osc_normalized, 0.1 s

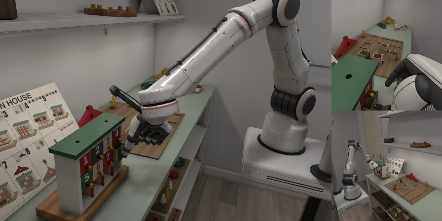R 540 293 1001, 44 -1 -90, -1 -100 0, 33, tips 21 29 177, 21 104 178, 9 61 103, -14 58 88, -31 57 80. Base. Camera 232 948 1427, 27 -88 -38, -94 -32 7

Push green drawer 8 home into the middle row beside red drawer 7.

[0.030, -0.001, 0.005, 0.000, 0.000, 0.000, 0.53, 0.000, 0.000, 0.000, 0.000, 0.000, 0.000, 0.000, 0.008, 0.008, 0.000, 0.000, 0.000, 0.000, 0.000, 0.000, 0.000, 0.000, 0.000]
